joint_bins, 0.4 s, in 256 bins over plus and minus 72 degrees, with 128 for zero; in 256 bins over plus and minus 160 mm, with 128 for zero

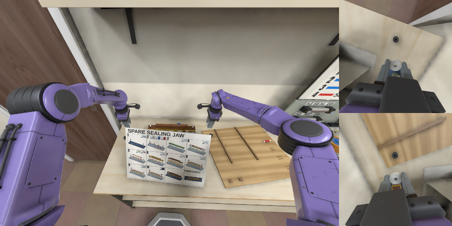R joints 100 29 62 62 83 88 -88, 634 -235 142, 0 1 -100, -100 0 0, 33. L joints 125 9 2 74 7 -60 114, 601 297 146, 0 0 -100, 99 14 0, 32. Torso joints 806. Base. Camera 132 4 706, 72 3 -69, 5 -100 0

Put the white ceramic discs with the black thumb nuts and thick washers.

115 130 128 122 129 115 127 64 112 133 126 123 125 142 117 66 128 128 128 128
